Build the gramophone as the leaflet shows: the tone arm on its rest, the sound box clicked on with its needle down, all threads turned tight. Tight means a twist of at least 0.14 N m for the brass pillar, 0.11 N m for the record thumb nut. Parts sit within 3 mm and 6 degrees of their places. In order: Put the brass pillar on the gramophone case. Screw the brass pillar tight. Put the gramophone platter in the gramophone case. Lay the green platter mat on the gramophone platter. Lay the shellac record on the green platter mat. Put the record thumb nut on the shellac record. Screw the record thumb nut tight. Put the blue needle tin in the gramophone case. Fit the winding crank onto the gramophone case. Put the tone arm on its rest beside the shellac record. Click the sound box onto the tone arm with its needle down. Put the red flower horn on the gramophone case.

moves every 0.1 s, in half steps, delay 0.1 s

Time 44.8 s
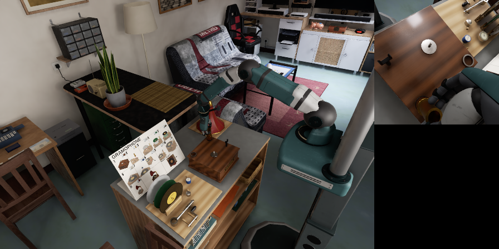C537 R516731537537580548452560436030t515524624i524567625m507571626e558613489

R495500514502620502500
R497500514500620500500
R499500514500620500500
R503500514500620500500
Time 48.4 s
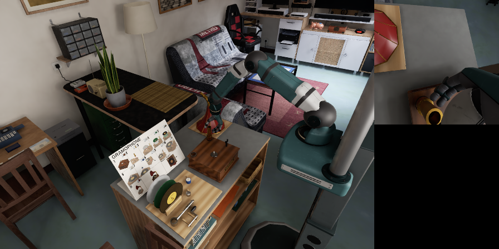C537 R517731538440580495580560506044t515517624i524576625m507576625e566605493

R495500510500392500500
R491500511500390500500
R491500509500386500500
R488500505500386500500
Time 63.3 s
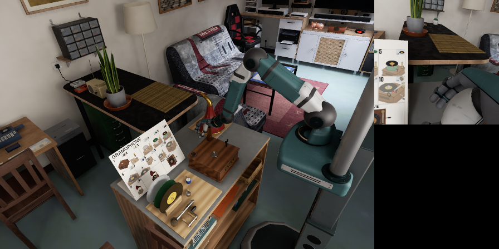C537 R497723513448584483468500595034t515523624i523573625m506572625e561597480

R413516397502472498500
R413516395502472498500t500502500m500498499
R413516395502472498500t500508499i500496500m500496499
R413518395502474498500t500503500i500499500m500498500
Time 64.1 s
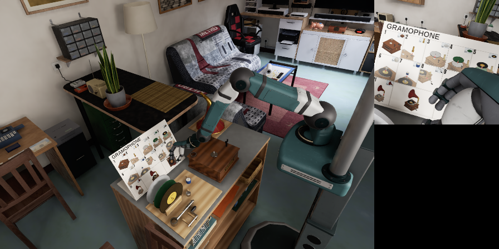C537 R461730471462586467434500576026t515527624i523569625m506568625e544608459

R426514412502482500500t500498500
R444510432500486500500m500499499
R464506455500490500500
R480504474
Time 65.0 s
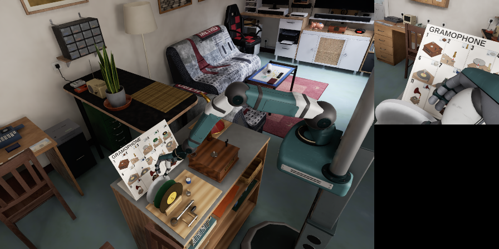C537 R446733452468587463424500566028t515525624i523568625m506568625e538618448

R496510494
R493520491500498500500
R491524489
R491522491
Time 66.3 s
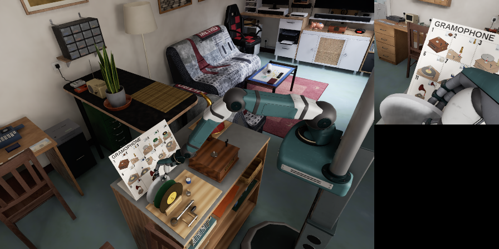C537 R444739450468587462424500565019t515530624i523564625m506564625e537624447

Rt500504500i500495500m500496500
Rt500504500i500495500m500496500
Rt500504500i500495500m500496500
Rt500504500i500495500m500496500
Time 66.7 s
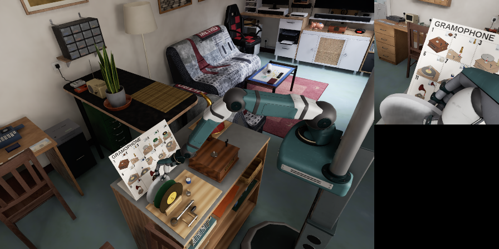C537 R444739450468587462424500565009t515534624i524557626m506559625e537624447

Rt500505500m500496500
Rt500500499i500500499m500495500
Rt500506498i499496498m500498499
Rt501517494i498491497m499494497
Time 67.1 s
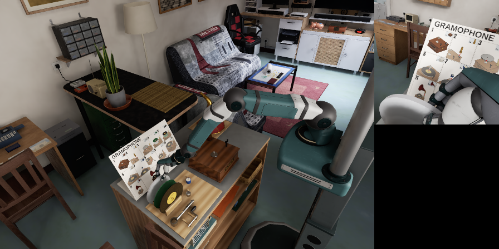C537 R444739450468587462424500565006t515535625i524556625m506555626e537624447

Rt503527489i497487495m499490494
Rt503529487i497486494m499488493
Ri497485494
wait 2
R500492500
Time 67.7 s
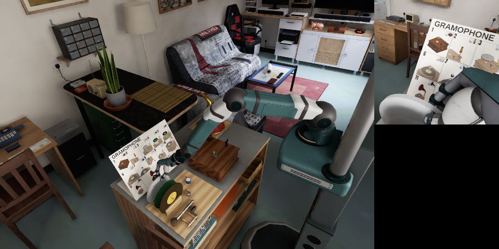C537 R444739450468587462424500565002t515537624i524554626m506555625e537624447

R500480500
R500458500
R504440502
R513430509504498498500
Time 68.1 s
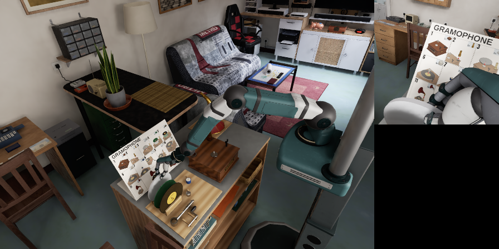C537 R444734450468587462424500565002t515537624i524554626m506554624e538621447

R522432520505496494500
R537438535509494489500
R554446550513492485500
R567450561514492481500
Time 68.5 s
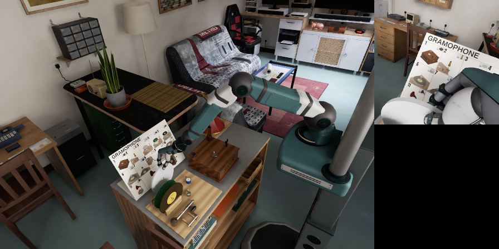C537 R450721456474591466422501562002t515537624i524554626m506555624e542608449

R572452566516490479500
R572452570516490479500
R572452570514488477500
R572454566514486475500
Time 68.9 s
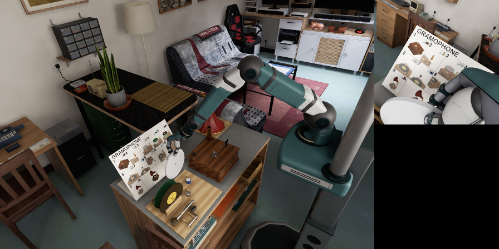C537 R465712470490596476418506557002t515537624i524554626m506555625e551595454

R571460560514482475500
R564470547516472473500
R559478533517458468500
R552488518517446464500
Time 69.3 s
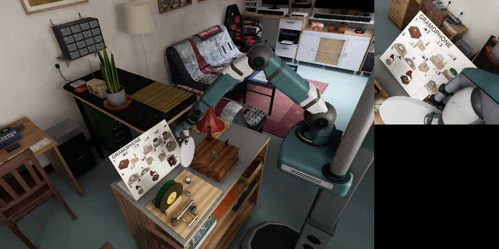C537 R480705481510599486412516544002t515537624i524554626m506555625e559586458

R549494508517438464500
R548498504515432465500t505528487
R550500502511430465500
R550500502507430465500
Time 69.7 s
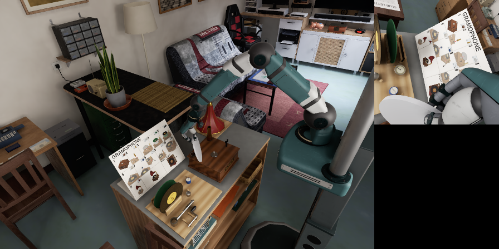C537 R492704483536593509407535506002t515537624i524553626m506555625e561584459

R548500502505430467500
R547500504504428472500
R547500504502424476500
R543500507501422482500
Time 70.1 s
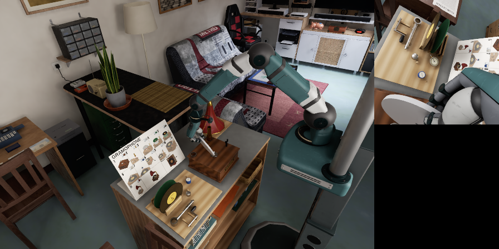C537 R502704485543584533425554463002t515537624i524553625m506555625e560585459

R539500509501422486500
R537500511499420488500
R539500511497420488500
R539498511497422488500
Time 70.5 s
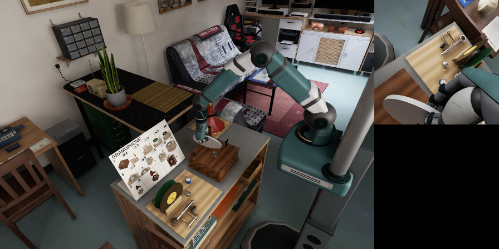C537 R509705487526580554462560429002t515537624i524553625m506555625e562583459

R539498513495424490500
R539500515493424493500
R537502515494426495500
R539504515494426497500
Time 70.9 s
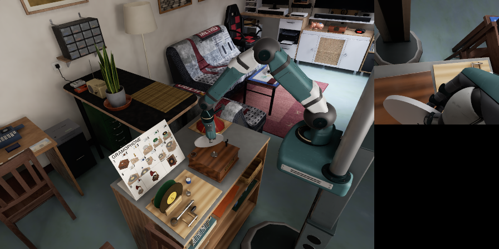C537 R516705491499581558510558419002t515537624i524553625m506555625e565581460

R541508515494428499500
R541512515496430502500
R542516517497436506500t506529487
R537522515501446508500
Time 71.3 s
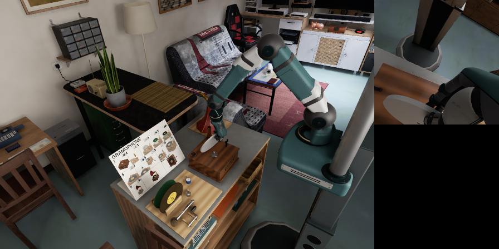C537 R524708494471583547549555432002t515537624i524553625m506555625e569578462

R533528509503456510500
R524534504505472512500
R520538500507486513500
R516540499509496513500
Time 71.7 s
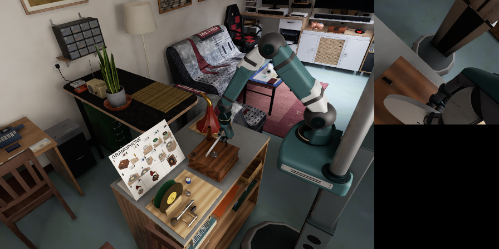C537 R529715496454580539561560449003t515537624i524553625m506555625e571578465

R514540499509500515500
R512538497509502517500
R514536495509502517500
R513534493512500521500
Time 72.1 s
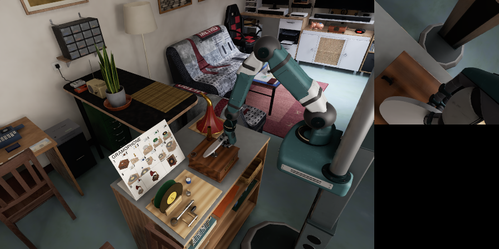C537 R531723495445571544554570453002t515537624i524553625m506555625e568582468

R513534493514500525500
R513534491514500525500
R513534491514500525500
R509528493512500521500
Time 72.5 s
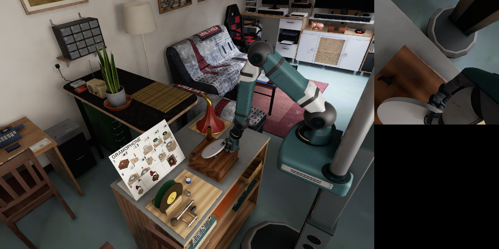C537 R534730494434556550541583461002t515537624i524553626m506556625e563588471

R508520495509500515500
hold
Rt507528487m499487493
hold
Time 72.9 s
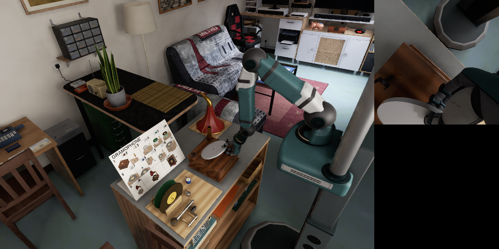C537 R535733494430547553534588466002t515538624i524553626m507556625e559595474

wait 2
R500502498500500504500
R500506498502500506500
R498506500502500506500
R498506500502500506500
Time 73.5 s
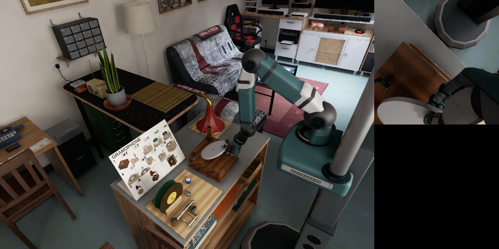C537 R535734494429546553532589467002t515538624i524553626m508556625e558596474

hold
hold
R500498500500500502500
hold
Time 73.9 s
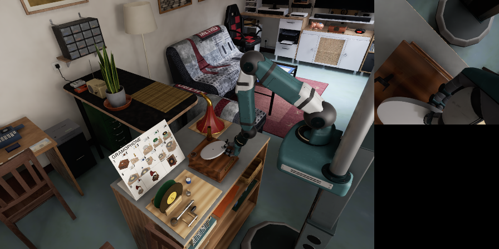C537 R535735494428543554530590468002t515538624i524553626m508556625e557598475

hold
R500502498502500504500
R502506498502500506500
R504508496502500506500
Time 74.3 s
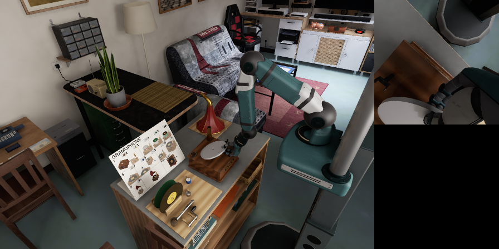C537 R535735494427542554528591469002t515538624i524553626m508556625e557598475

R504508498502500506500
R504508498505500508500
R504510496505500508500t508528487m498486492
R504512496505500508500
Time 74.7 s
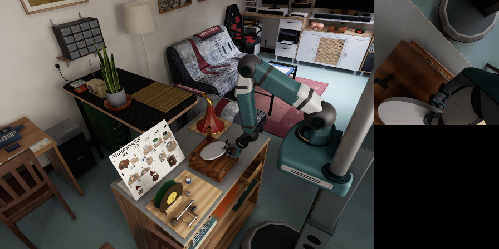C537 R535737494426537556525592471002t515538624i524553626m508556625e555603476

R506514496505500508500
R506514498505500508500
R504514498
R504514498
